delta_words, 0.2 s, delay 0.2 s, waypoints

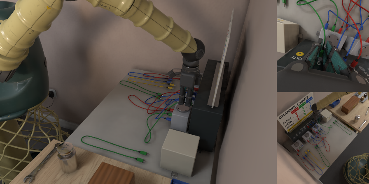R 202 547 762, 0 100 0, 37 0 93, 13. Base. Camera 709, 0 55 83, 100 0 0

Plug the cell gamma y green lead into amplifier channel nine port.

R right 11 up 1 near 4 cw 1 close 13 B500500500
